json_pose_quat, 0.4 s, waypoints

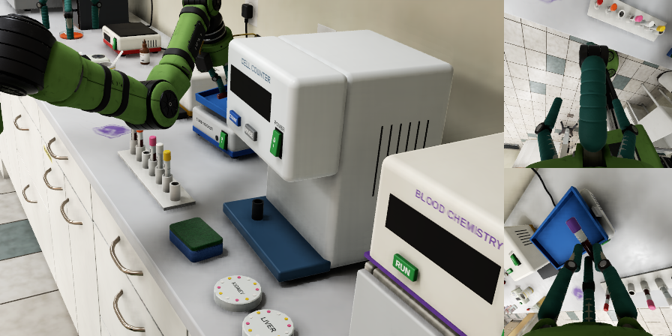R 646 -347 169, 38 -15 -91, -69 -70 -17, 19. L 468 -57 306, 0 0 -100, 0 -100 0, 102. Camera -713 -795 644, 87 25 -43, 29 -96 4
{"right": {"position": [0.646, -0.347, 0.169], "rotation": [0.005, -0.898, 0.386, -0.212], "gripper": 0.019}, "left": {"position": [0.468, -0.057, 0.306], "rotation": [0.000, -1.000, 0.000, 0.000], "gripper": 0.102}}

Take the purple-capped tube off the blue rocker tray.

{"right": {"position": [0.565, -0.390, 0.097], "rotation": [0.002, -0.847, 0.500, -0.183], "gripper": 0.000}, "left": {"position": [0.468, -0.057, 0.307], "rotation": [0.000, -1.000, 0.000, -0.001]}}
